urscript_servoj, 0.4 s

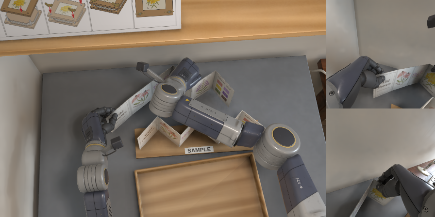R joints -7 76 -72 48 18 -91 110, 687 -22 124, 34 4 -94, 56 -81 17, 0, tips 16 42 123, 21 53 126, 4 51 123, -13 49 121, -28 48 108. L joints 40 22 -37 104 23 -57 43, 594 197 124, 47 -55 -69, -86 -47 -21, 0, tips 16 -43 123, 22 -54 126, 3 -51 124, -13 -48 122, -28 -50 109. Torso joints 528. Base. Camera 180 133 1229, 34 -7 -94, -20 -98 0
servoj([-0.1164, 1.3309, -1.2651, 0.8423, 0.3228, -1.5947, 1.9177]) # right
rq_move(255) # right
set_thumb([0.016, 0.042, 0.123]) # right
set_index([0.021, 0.053, 0.126]) # right
set_middle([0.004, 0.051, 0.123]) # right
set_ring([-0.013, 0.049, 0.121]) # right
set_little([-0.028, 0.048, 0.108]) # right
servoj([0.7048, 0.3829, -0.6458, 1.8156, 0.3989, -0.9897, 0.7419]) # left
rq_move(255) # left
set_thumb([0.016, -0.043, 0.123]) # left
set_index([0.022, -0.054, 0.126]) # left
set_middle([0.003, -0.051, 0.124]) # left
set_ring([-0.013, -0.048, 0.122]) # left
set_little([-0.028, -0.050, 0.109]) # left
set_torso([0.528])
set_base([0.000, 0.000, 0.0000])

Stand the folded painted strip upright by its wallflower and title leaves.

servoj([-0.1171, 1.3345, -1.2617, 0.8390, 0.3234, -1.5970, 1.9189]) # right
set_thumb([0.020, 0.077, 0.103]) # right
set_index([0.019, 0.030, 0.114]) # right
set_middle([0.005, 0.044, 0.120]) # right
set_ring([-0.011, 0.043, 0.118]) # right
set_little([-0.026, 0.048, 0.108]) # right
servoj([0.7586, 0.5120, -0.6469, 1.6613, 0.6977, -0.9836, 0.5203]) # left
set_thumb([0.020, -0.077, 0.103]) # left
set_index([0.019, -0.032, 0.114]) # left
set_middle([0.005, -0.043, 0.119]) # left
set_ring([-0.012, -0.044, 0.119]) # left
set_base([0.000, 0.000, 0.0003])
